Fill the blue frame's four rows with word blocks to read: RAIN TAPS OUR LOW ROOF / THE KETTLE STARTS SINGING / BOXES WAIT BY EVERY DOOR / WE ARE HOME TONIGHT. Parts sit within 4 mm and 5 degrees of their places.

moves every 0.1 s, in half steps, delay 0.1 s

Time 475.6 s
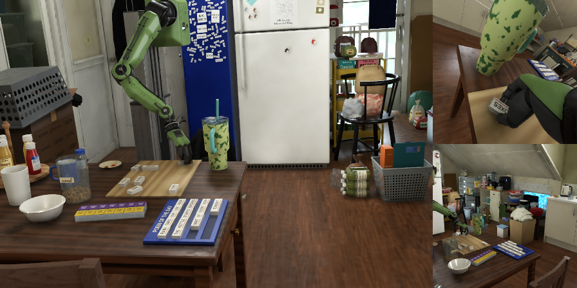C516 R452659732500600500552500415022t516528624i523565625m506564625r490540562e387567781

R499462502
R498452499498500499500t500513497m500493498r500501497
R500444500
R501442503
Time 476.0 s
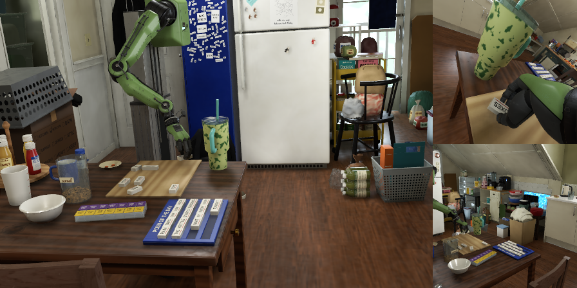C516 R452652732501600499552499415022t516528624i523565625m506564625r490540559e383562777

R501454503r500501499
R499476502
R499494502
Rr500501499
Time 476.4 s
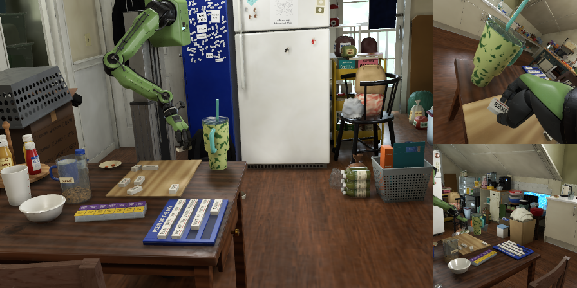C516 R452643732501600498552498415022t515528624i523565625m506564626r490542557e379554772

hold
hold
hold
R501500498
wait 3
R487504499500492500500
R473508495501482498500
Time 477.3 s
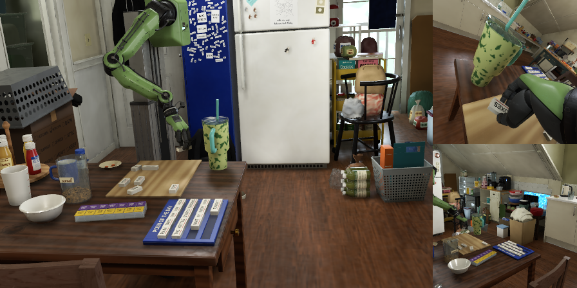C516 R452643732501600498553498415022t515528624i523565625m506564626r490543556e379553771

R458510496503472495500
R449510500506466494500
R443506505508464495500
R441504509509462496500
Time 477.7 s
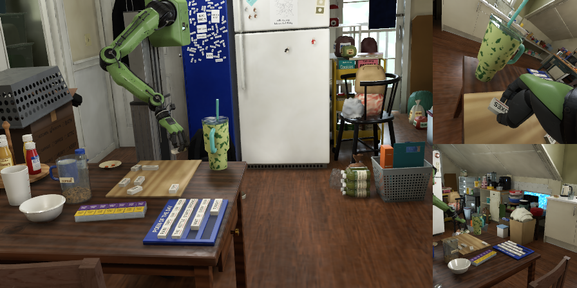C516 R443645731504600502569499427022t515528624i523565625m506564626r490543556e375544767

R438500514509464496500
R430498519511464497500
R423496523513464498500
R415498528510466499500
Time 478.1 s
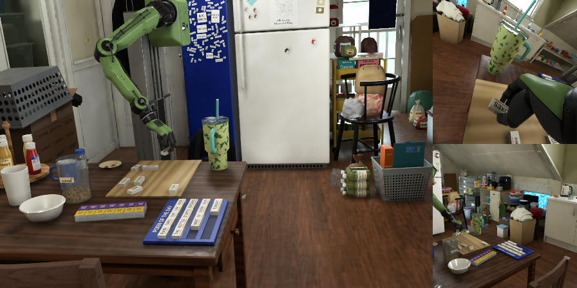C516 R432645734505600509583501445022t515528624i523565625m506564626r490543556e374538764

R409508534503472502500
R410520537497480505500
R430530535491492506500
R456536530489500510500
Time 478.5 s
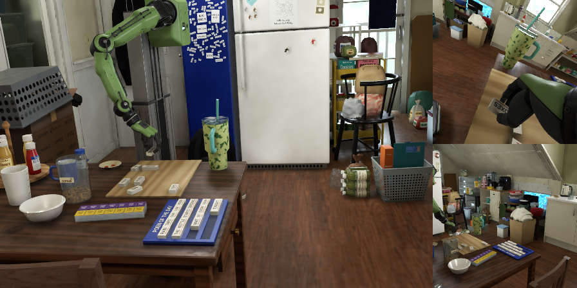C516 R414647740501599513593504463022t515528624i523565625m506564626r490543556e370534766

R482526517491504506500
hold
hold
hold
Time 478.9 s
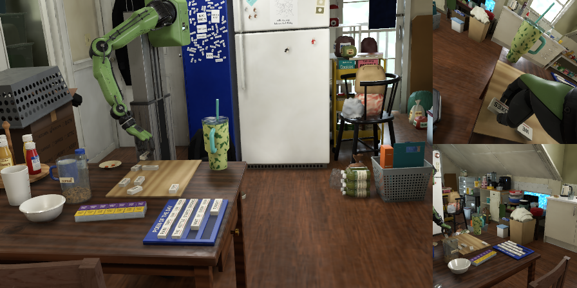C516 R408652744497600507592505462022t515528624i523565625m506564626r490543556e367538772

R500512500494500499500
R502526501490500497500
R501532503489502496500
R501526503490500497500
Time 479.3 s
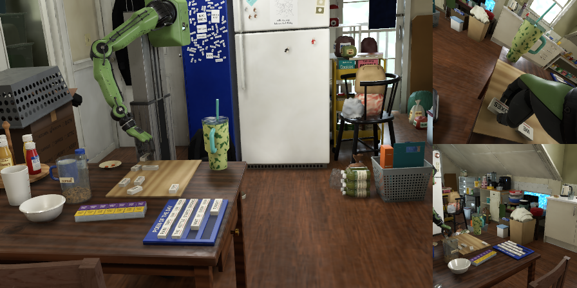C516 R408655744498600504592503462022t515528624i523565625m506564626r490543556e367541775

R502518501494500499500
R502512501496500500500
hold
hold
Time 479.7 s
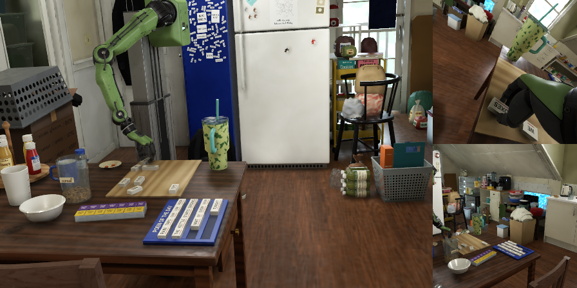C516 R408659744500600499592500462022t515528624i523565625m506564626r490543556e367547779

R500500500
hold
Rt500510498i500495499m500495498
Rt500503499i500498499m500498499
Rt500499500i500501500m500501500
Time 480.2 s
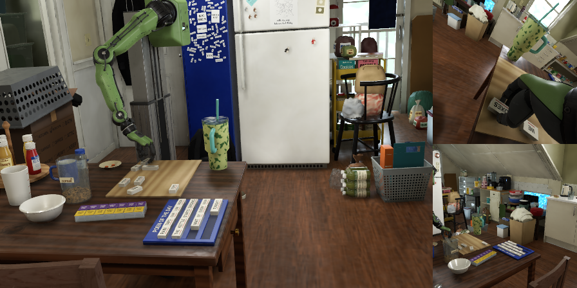C516 R408659744500600499592500462022t515528625i524565625m506564626r490543556e367547779

Rt500498500i500503500m500502500
Rt500497500i500504500m500503500
Rt500497500i500504500m500504500
Ri500502500m500504500r500499502
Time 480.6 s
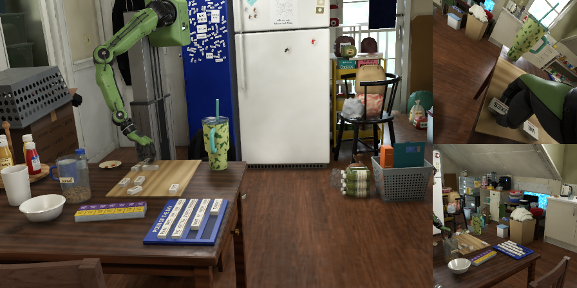C516 R408659744500600499592500462028t515525625i524568625m506567626r490543556e367547779

Rm500502500r500499505
Rr500497506
Rr500498506
Rr500499505
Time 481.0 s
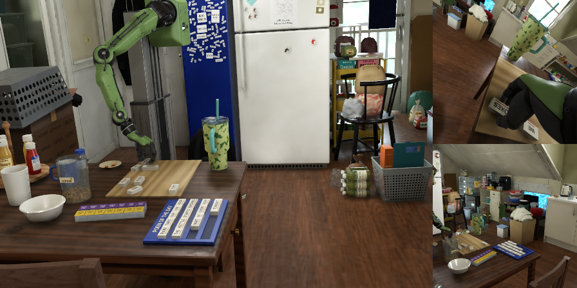C516 R408659744500600499592500462032t515523625i524570625m506570626r490540561e367547779

Rt500501500
hold
Rr500500501
R500494500503500499500
R500488500504500500500
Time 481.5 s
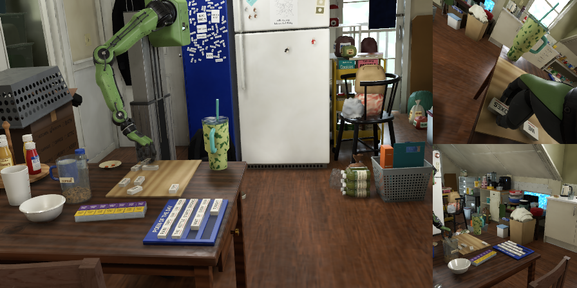C516 R408659744500600499592500462031t515524625i524570625m506570626r490540566e367547779

R501478498506500501500
R501470498509500505500
R501458498514500508500
R505450496518502509500
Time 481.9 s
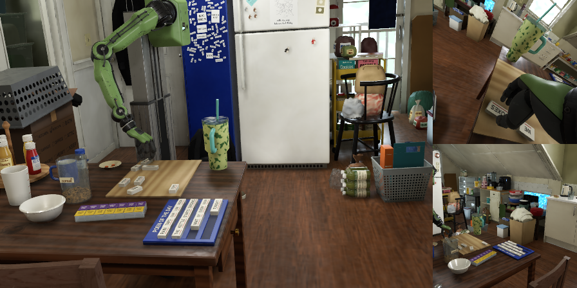C516 R408654744498600504592504462031t515524625i524570625m506570626r490540566e367542775

R526450495524508503500
R547458496524516498500
R553472501520526498500
R545486511516534500500
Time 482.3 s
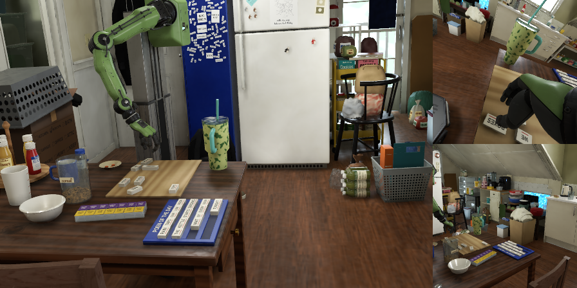C516 R414645743497598520589512456031t515524625i524570625m506570626r490540566e370531764

R537496516512538503500
R532498517508538502500
R532498517507538504500
R529496518505538503500
